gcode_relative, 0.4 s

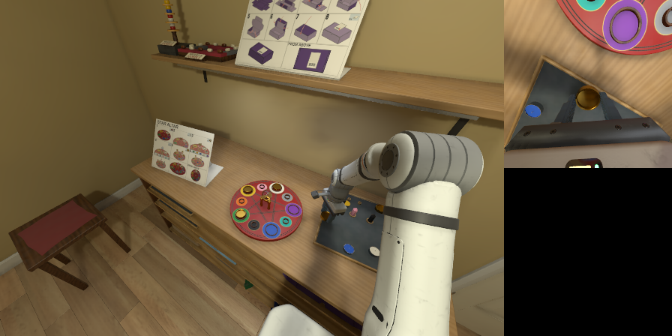R 566 176 66, 1 0 -100, 75 66 1, 46. Base. Camera -6 197 743, 63 42 -65, 55 -83 0

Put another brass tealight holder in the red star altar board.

G91 G1 X-47.9 Y50.2 Z9.1 A0.1 B0.4 C15.2 S36.0
